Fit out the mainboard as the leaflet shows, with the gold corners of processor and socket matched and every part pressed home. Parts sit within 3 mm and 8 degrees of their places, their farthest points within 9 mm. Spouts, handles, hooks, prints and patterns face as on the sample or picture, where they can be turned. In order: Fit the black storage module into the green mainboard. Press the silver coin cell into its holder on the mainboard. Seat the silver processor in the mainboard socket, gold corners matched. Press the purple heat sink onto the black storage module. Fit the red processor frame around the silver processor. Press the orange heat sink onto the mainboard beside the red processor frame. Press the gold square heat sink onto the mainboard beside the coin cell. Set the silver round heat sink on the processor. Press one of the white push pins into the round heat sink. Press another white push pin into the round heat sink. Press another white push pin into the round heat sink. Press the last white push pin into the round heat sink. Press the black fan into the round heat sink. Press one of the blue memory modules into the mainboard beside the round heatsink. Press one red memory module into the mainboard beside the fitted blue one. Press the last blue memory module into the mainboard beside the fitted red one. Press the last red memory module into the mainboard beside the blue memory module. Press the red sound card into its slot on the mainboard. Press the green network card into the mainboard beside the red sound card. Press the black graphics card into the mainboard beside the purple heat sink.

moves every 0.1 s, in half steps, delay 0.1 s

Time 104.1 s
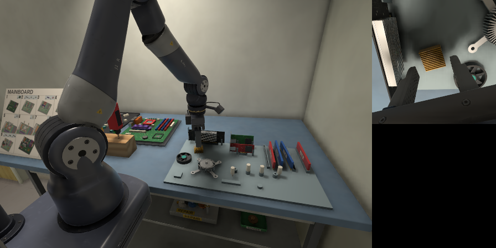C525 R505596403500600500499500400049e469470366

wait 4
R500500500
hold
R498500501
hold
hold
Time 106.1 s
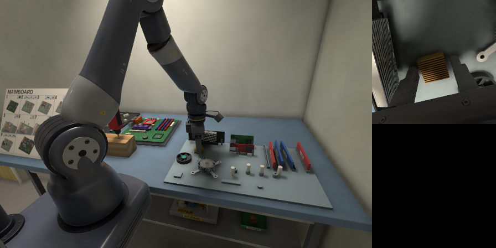C525 R505603404501600500500500400049e472474370

R500500500500500500460
R500498500500500500460
R500498500500500500463
hold
hold
hold
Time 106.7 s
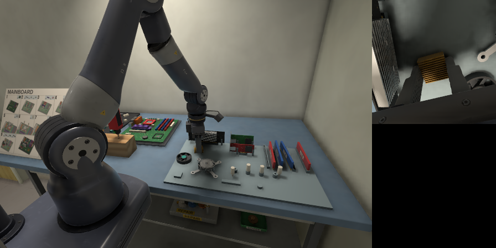C525 R505603404501600500500500400036e472474370

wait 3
R499490498
R499478498
R499458498
R500440500
R495420503500498500500
R488414507501494502500
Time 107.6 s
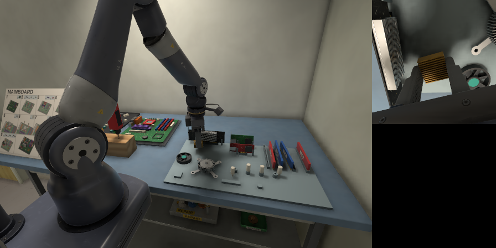C525 R505593404501600500500500400036e466468363

R472432519500484500500
R457458530500472500500
R452476532500466500500
R453486532500464500500
R453492532500464500500
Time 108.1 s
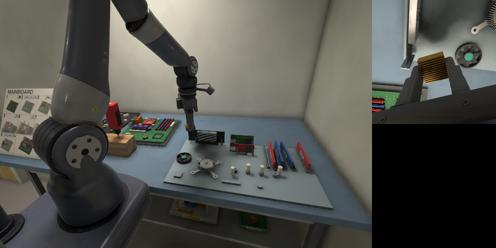C525 R495579411501600500522500402036e457463361

R453494532501464502500
R453496532501464502500
R453498532500464500500
R453500532500464500500
R453500532500464500500
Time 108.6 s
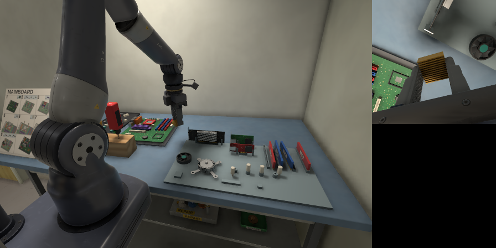C525 R482578420501600500554499416036e452463364

R453502532500464500500
R453506532501464502500
R455510531501464502500
R457514530500464500500
R459520529500464500500
